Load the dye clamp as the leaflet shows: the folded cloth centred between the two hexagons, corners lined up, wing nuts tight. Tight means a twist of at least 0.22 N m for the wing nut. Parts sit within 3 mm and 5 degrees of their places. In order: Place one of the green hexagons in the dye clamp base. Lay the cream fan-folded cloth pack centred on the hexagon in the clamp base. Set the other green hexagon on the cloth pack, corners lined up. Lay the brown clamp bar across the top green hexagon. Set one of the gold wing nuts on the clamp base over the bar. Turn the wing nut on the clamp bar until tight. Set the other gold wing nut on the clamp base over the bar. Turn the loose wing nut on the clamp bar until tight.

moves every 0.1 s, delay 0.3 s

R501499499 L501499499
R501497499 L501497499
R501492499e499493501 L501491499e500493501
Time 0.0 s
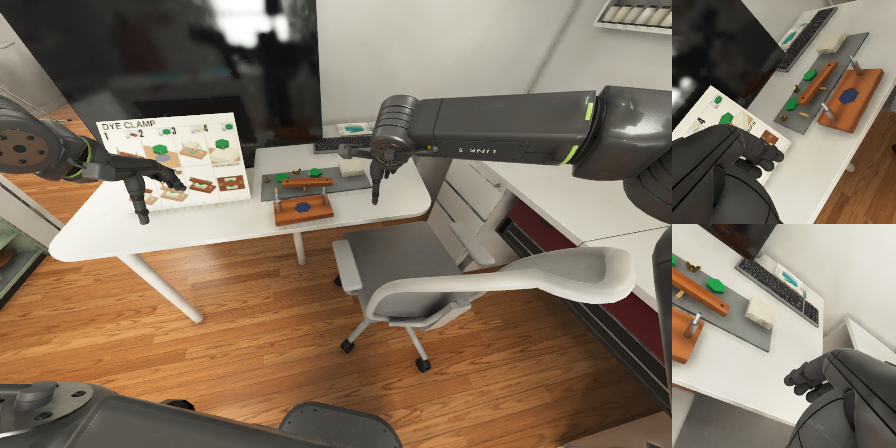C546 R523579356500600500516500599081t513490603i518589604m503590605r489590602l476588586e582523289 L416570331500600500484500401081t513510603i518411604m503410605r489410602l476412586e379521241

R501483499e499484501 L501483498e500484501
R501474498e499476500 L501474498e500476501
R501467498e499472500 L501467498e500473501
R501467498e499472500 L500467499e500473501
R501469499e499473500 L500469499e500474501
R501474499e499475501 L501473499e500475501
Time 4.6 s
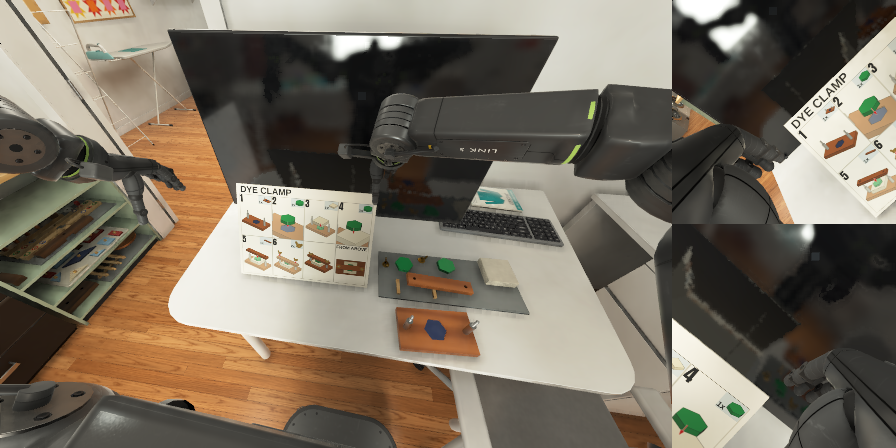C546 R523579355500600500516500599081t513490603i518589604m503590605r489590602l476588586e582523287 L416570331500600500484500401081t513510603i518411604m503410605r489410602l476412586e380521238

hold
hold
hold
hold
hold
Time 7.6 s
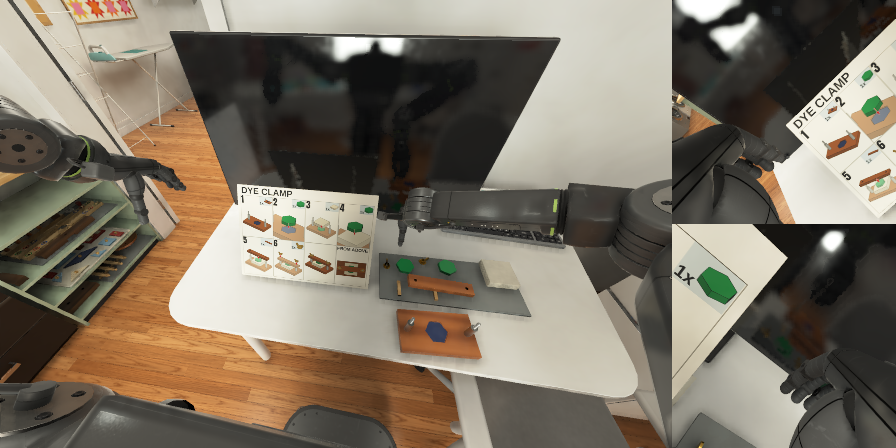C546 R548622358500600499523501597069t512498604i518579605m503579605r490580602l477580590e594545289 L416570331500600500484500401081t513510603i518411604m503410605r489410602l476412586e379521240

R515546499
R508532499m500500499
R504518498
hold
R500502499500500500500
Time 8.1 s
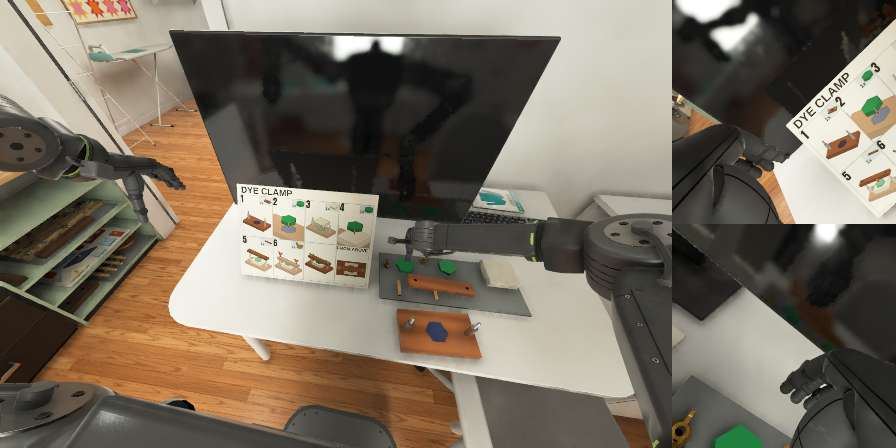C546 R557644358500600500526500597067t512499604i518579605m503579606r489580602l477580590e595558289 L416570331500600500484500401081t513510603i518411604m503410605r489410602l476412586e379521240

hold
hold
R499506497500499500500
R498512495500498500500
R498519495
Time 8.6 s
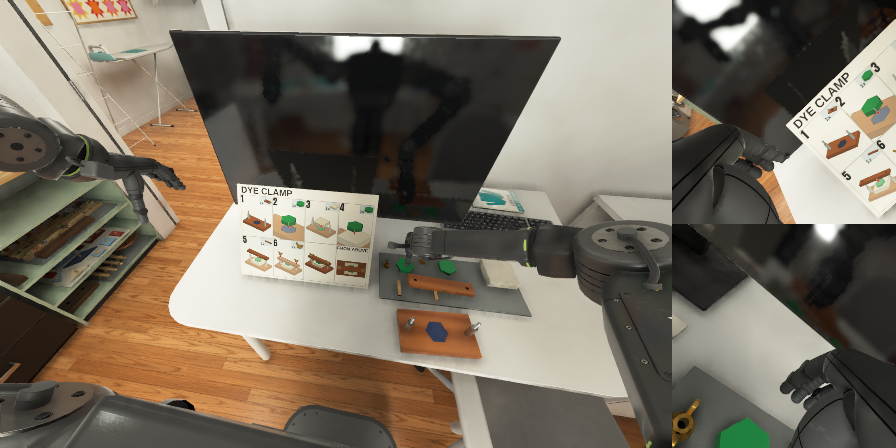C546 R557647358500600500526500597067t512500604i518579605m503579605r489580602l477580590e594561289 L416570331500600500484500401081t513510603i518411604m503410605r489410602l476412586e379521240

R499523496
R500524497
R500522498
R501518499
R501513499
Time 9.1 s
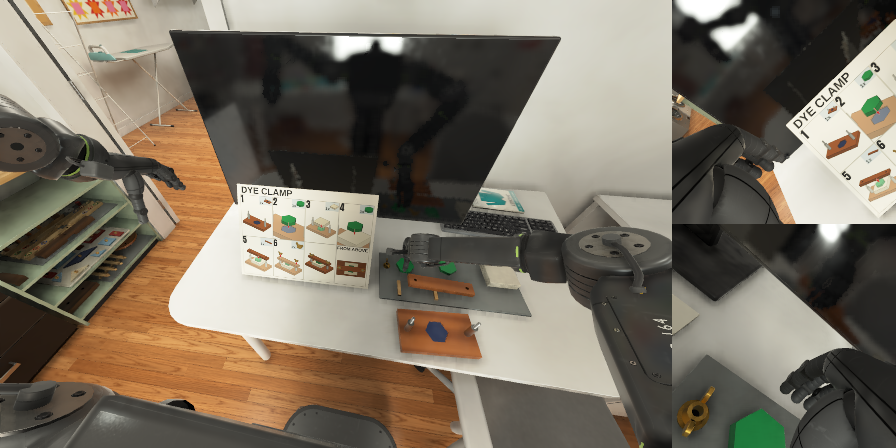C546 R557655357500600499524500597067t512500604i518579605m503579605r489580602l477580590e592565289 L416570331500600500484500401081t513510603i518411604m503410605r489410602l476412586e379521240

R501508499
hold
hold
hold
hold
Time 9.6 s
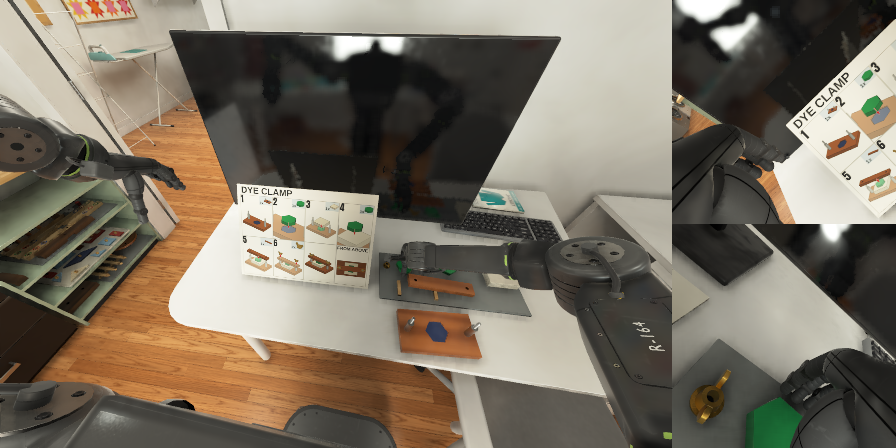C546 R557660357500600500524500597067t512500604i518579605m503579605r489580602l477580590e591569290 L416570331500600500484500401081t513510603i518411604m503410605r489410602l476412586e379521240

hold
hold
R501499498
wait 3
Rt500504500i500498500m500497500r500498500l500498501
Rt500509500i500492500m500491500r500492500l500493502
Rt500512500i500488500m500488500r500489500l500489502
Rt500502500i500499500m500499500r500494500l500495501
Rt500507500i500498500m500499500r500494500l500496500
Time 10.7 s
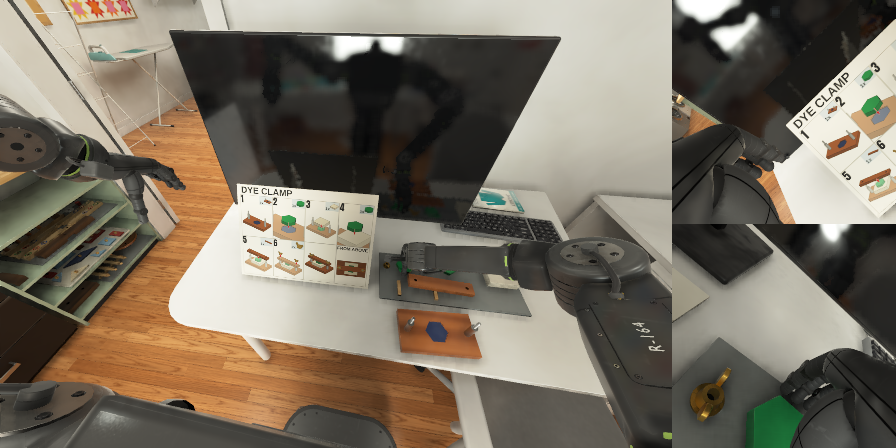C546 R557660357500600500524500597064t512501604i518578605m503578605r490579602l477579590e591569289 L416570331500600500484500401081t513510603i518411604m503410605r489410602l476412586e379521240

Rt501513499i500496500m500498500
R501498499t501517499i500492500m500495500
R500493499
R500485498t500515498i500491499m500495499l500498500
R501474497
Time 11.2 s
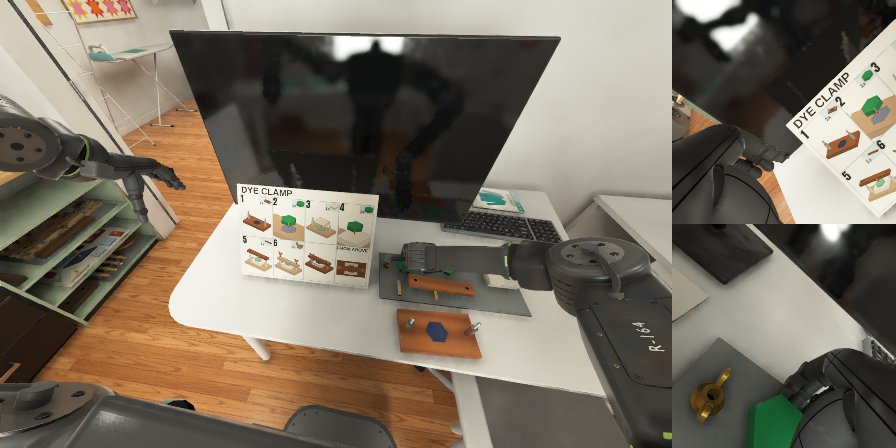C546 R557660357500600500524500597048t513510605i518571606m503571605r489570602l477569592e591569289 L416570331500600500484500401081t513510603i518411604m503410605r489410602l476412586e379521240

R501465493500499501500
R504460481500498501500
R506461466500497501500
R510472451500496500500e534476476
R511485440500495500500e539489467
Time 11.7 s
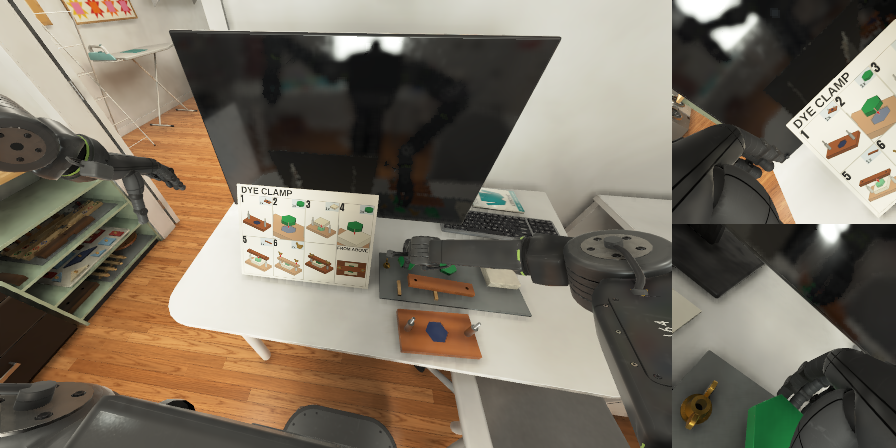C546 R557652356500600500524500597048t513510605i518570605m503570605r489570602l477567592e594565289 L416570331500600500484500401081t513510603i518411604m503410605r489410602l476412586e380521240

R512497434499494500500e539504461
R512504432499494500500e538512457
R512508432499494500500e537517452
R512511434499494501500
R509509448500495501500
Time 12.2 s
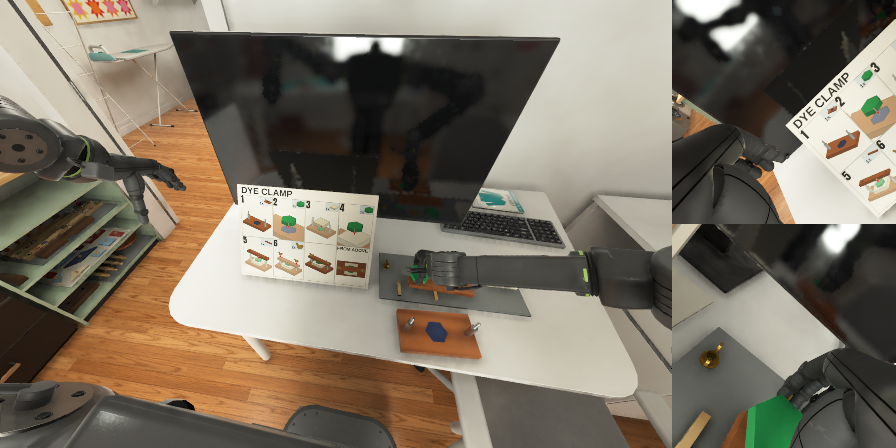C546 R561644334500600500517500599048t513510605i518570605m503570605r489570602l477567592e611559275 L416570331500600500484500401081t513510603i518411604m503410605r489410602l476412586e379521241

R506507465e515511472
R497505478500497501500t499515498i500492500e510524473
R495504485e508542463
R499503487e506554450
R500502488500498501500e500562442
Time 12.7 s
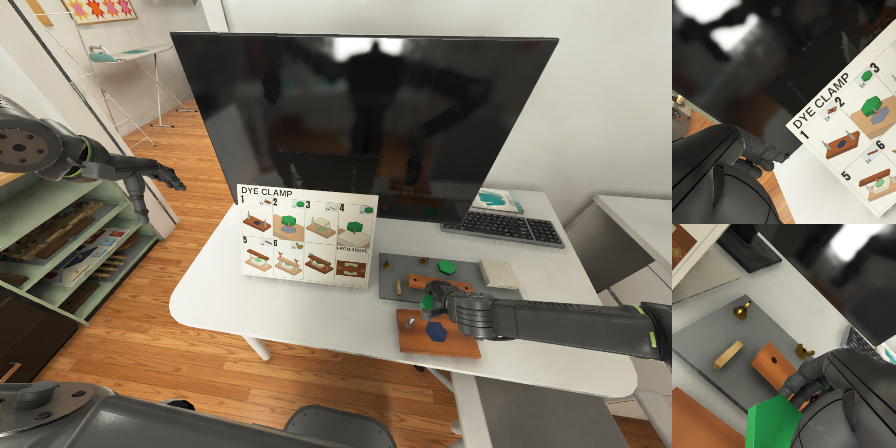C546 R564648315499600501511500599048t513510605i518570605m503570605r489570603l477567592e620566261 L416570331500600500484500401081t513510603i518411604m503410605r489410602l476412586e379521241

R508502487500499500500e492564436
R513502488500500499500e490551444
R515502490e492531461
Re495515479
R504501497500501499500
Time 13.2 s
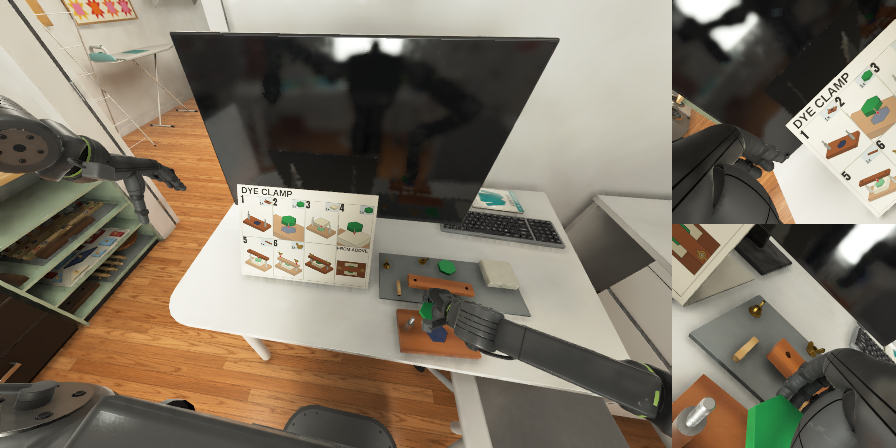C546 R563648311498600499508501600048t513510605i518570606m503570605r489570602l477567592e621584245 L416570331500600500484500401081t513510603i518411604m503410605r489410602l476412586e379521241

hold
R500500499
hold
hold
R501489500501497500500
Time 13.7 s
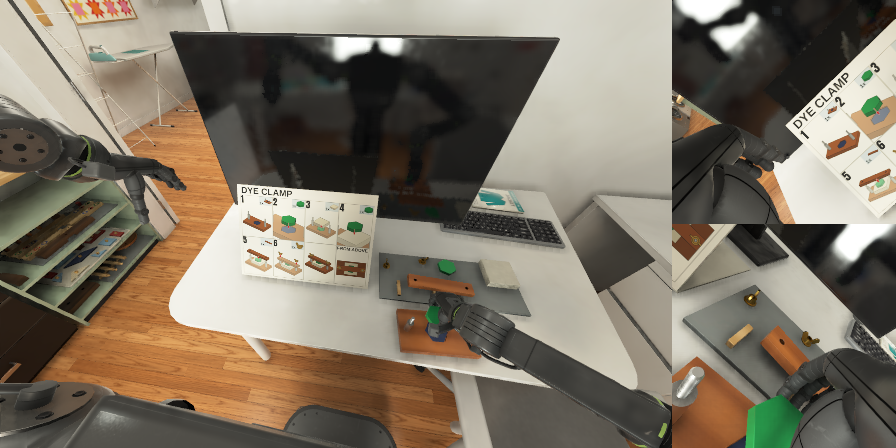C546 R566649309499600499509501600048t513510605i518570606m503570605r489570602l477567592e619592234 L416570332500600500484500401081t513510603i518411604m503410605r489410602l476412586e379521241

R503477501501494500500
R505462502
R507453503
R507451503
R506455503
R504469502
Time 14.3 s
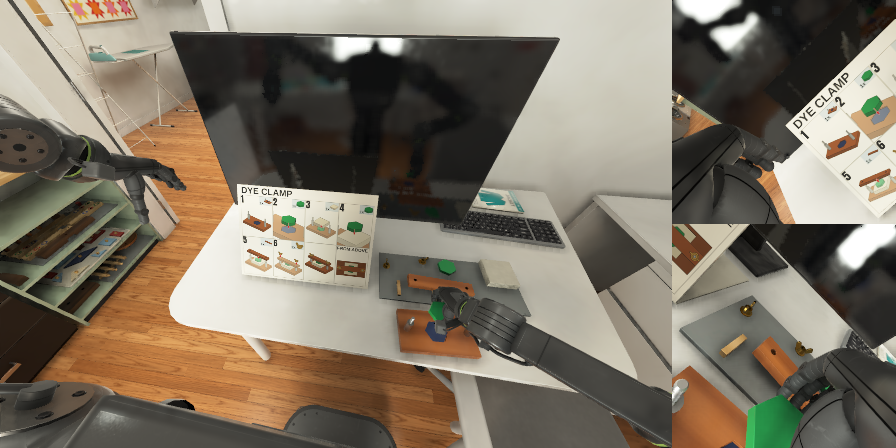C546 R567641310500600500505500600048t513510605i518570606m503570605r489570602l477567592e621589235 L416570332500600500484500401081t513510603i518411604m503410605r489410602l476412586e379521241

hold
hold
hold
hold
R500499499
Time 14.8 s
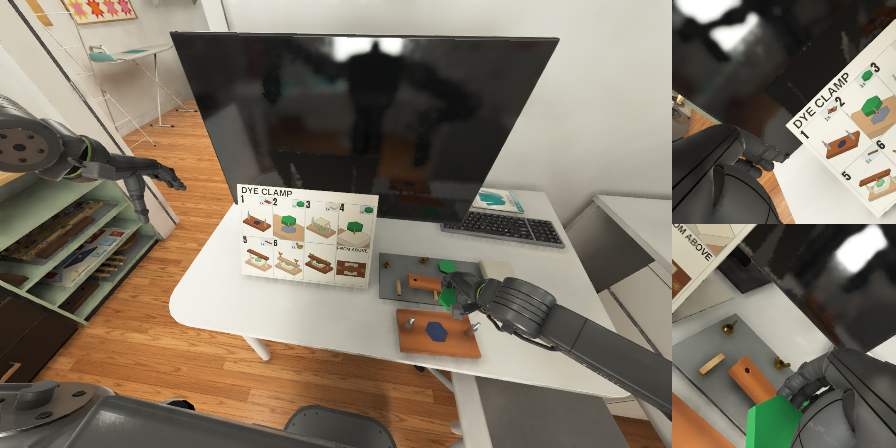C546 R569628311500600500504500600048t513510605i518570606m503570605r489570602l477567592e624582236 L416570332500600500484500401081t513510603i518411604m503410605r489410602l476412586e379521241

R500500499 L500500499
R500504499e500505500 L500504499e500505501
R500512499e500512500 L500512499e500512501
R500521499e500521500 L500521499e500520501
R500529499e499527500 L500529499e500526501
R500532499e499530500 L500532499e500529501
R500532499e499530500 L500532499e500530501
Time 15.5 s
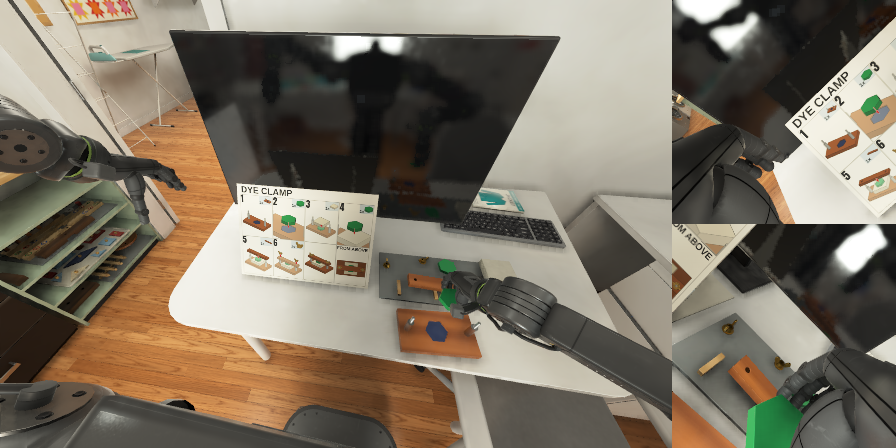C546 R569628311500600500504500600048t513510605i518570606m503570605r489570602l477567592e624583236 L416570332500600500484500401081t513510603i518411604m503410605r489410602l476412586e379522241

R500530499e500529500 L500530499e500530501
R500528499e500529500 L500528498e500529500
R500524499e500527500 L500523498e500528500
R500516499e501521501 L500515499e500522500
hold
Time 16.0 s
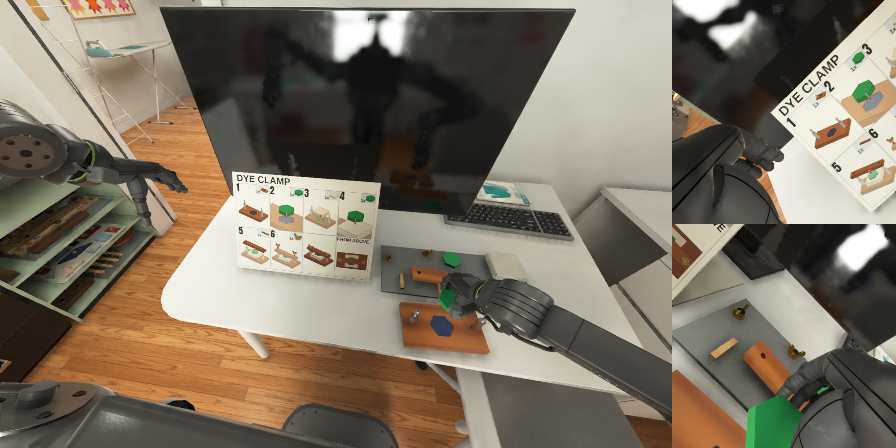C546 R569629311500600500504500600048t513510605i518570606m503570605r489570602l477567592e624582236 L416572332500600500484500401081t513510603i518411604m503410605r489410602l476412586e379521241

hold
hold
L501500498
hold
hold
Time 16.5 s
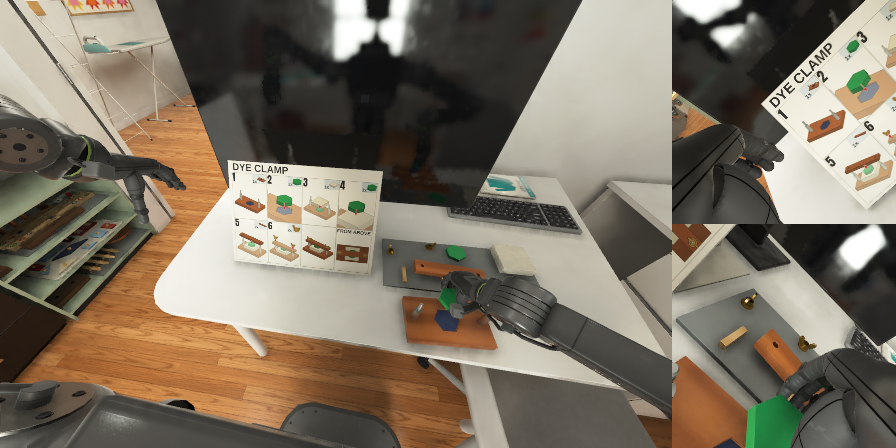C546 R569628311500600500504500600048t513510605i518570606m503570605r489570602l477567592e624582236 L416570332500600500484500401081t513510603i518411604m503410605r489410602l476412586e379521241

R498504491 L500500499
R496509483500501499500
R495513476500502499500
R495514475
R496510481500502500500
hold
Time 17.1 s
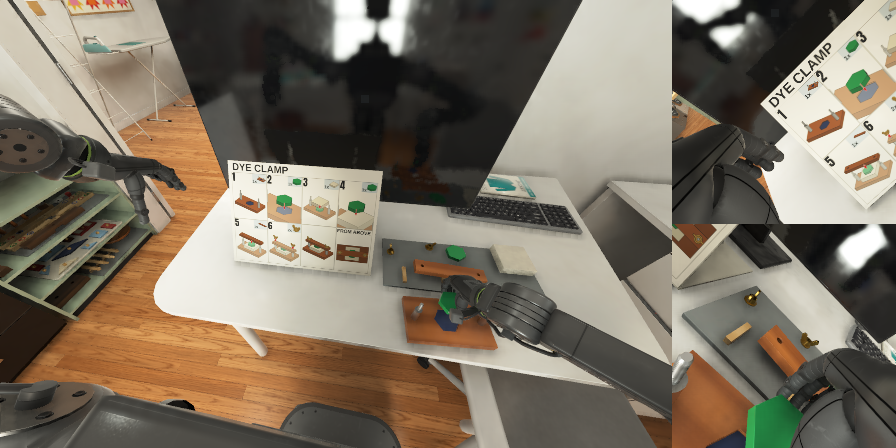C546 R568629308500600500505500600048t513510605i518570606m503570605r489570602l477567592e624582235 L416570332500600500484500401081t513510603i518411604m503410605r489410602l476412586e379521241

R499502495
hold
hold
hold
R500503500500499500500
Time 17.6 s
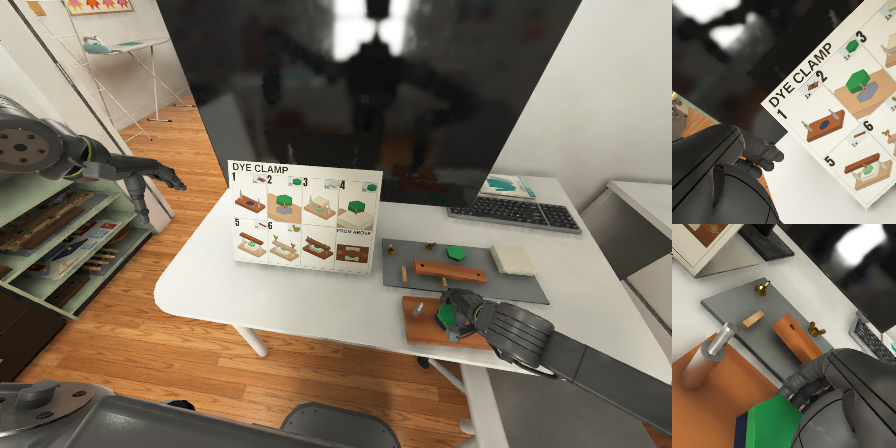C546 R567633303500600500507500600048t513510605i518570606m503570605r489570602l477567592e624582232 L416570332500600500484500401081t513510603i518411604m503410605r489410602l476412586e379521241

R500507500
R501509500
R501509499500499500500
R501508499
R500507499
R500506499
R500505499
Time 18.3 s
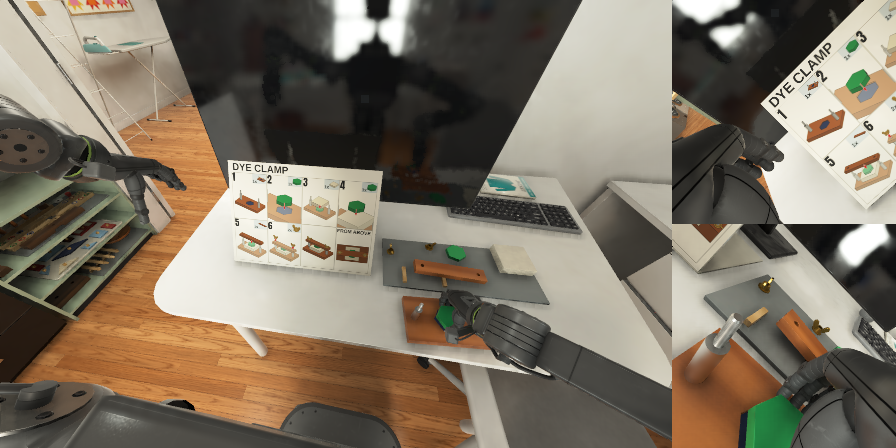C546 R567635303500600500506500600048t513510605i518570606m503570605r489570602l477567592e624583231 L416570332500600500484500401081t513510603i518411604m503410605r489410602l476412586e379521241

hold
hold
hold
R500501500t499512499i499494500m500497500r501498499
Rt500504500i500498500m500499500r500499500
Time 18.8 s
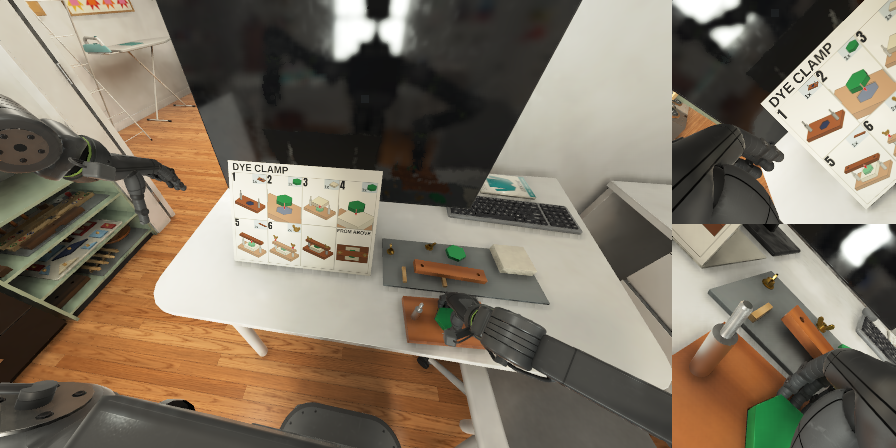C546 R567637303500600500505500600047t513510605i518570606m503570605r489570602l477567592e624583231 L416570332500600500484500401081t513510603i518411604m503410605r489410602l476412586e379521241

R500500500t500499500i500501500m500501500r500501500l500501500
R501499499t500499500i500502500r500501500l500502500
R501494499t500499500i500502500m500502500r500502500l500503500
R501488499t500498500i500503500m500503500r500503500l500503500
R500481499t500493500i500506500m500506500r500506500l500506500
R500479499t500489500i500510500m500510500r500510500l500510498
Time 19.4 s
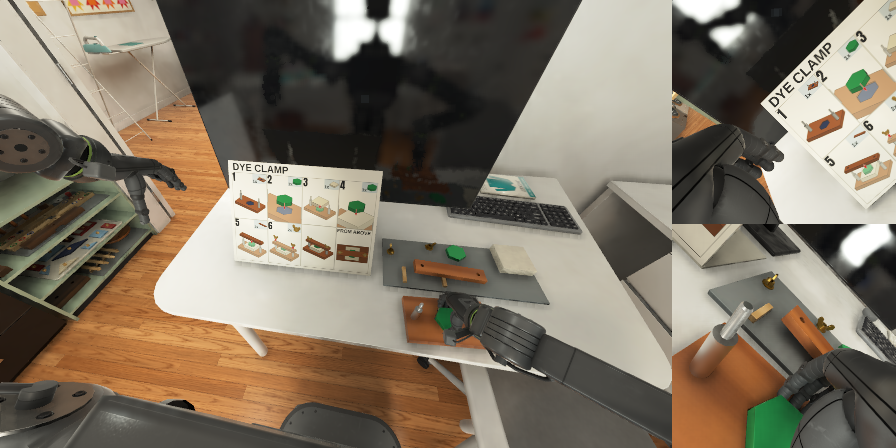C546 R567637303500600500505500600051t513508605i518571605m503571605r489571602l477568592e624583231 L416570332500600500484500401081t513510603i518411604m503410605r489410602l476412586e379521241

R500484499i500507500m500507500
R500490499l500506497
hold
hold
hold
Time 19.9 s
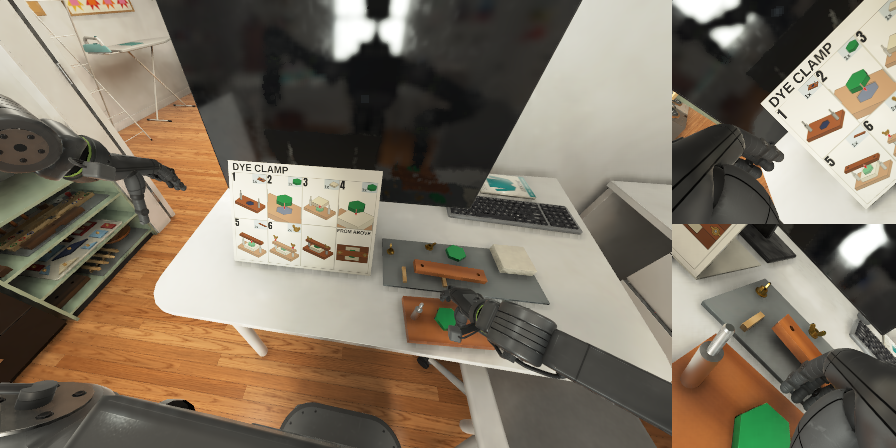C546 R567631303500600500505500600070t512498605i518581606m503581605r489581602l477579590e625581232 L416570332500600500484500401081t513510603i518411604m503410605r489410602l476412586e379521241

hold
R500498499 L500497499
R500492499e500493500 L500491499e500492500
R500482499e500484500 L500482499e500484500
R500473499e500476500 L500473498e500476500
R500468499e500471501 L500467498e500473500
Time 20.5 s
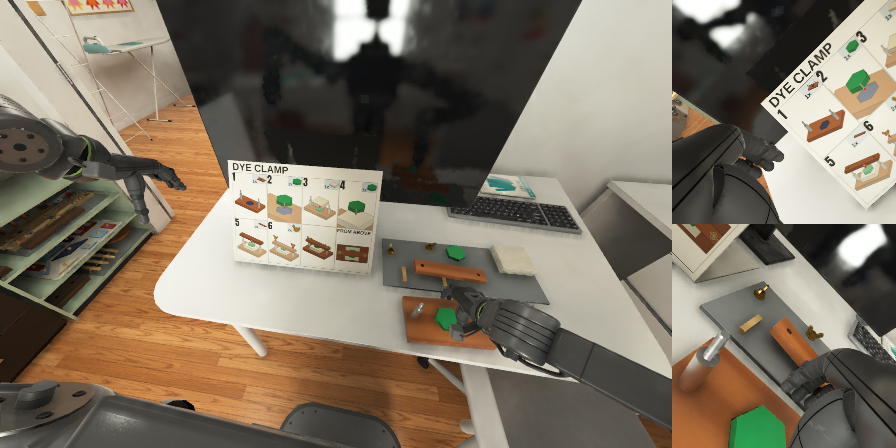C546 R567630303500600500505500600072t512497605i518581606m503581605r489582602l477579590e625580232 L416570332500600500484500401081t513510603i518411604m503410605r489410602l476412586e379521241

R500468499e500470501 L500467499e500471500
R500469499e500471501 L500469499e500471501
R500471499e500472500 L500471499e500472501
R500473499e500473500 L501473499e500472501
R500478499e499475499 L501478499e500473501
